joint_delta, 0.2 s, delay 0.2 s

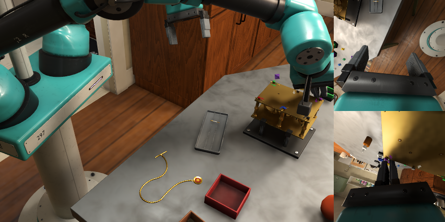R joints -23 62 55 2 39 -78, 833 86 123, 36 47 -80, -91 0 -40, 6. L joints -13 13 135 3 10 94, 469 172 142, 36 -40 -84, -92 -4 -38, 94. Camera 738 -626 564, -30 71 -64, 92 39 1

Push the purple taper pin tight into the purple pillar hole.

R481510505380509612502 L500500500500500501500
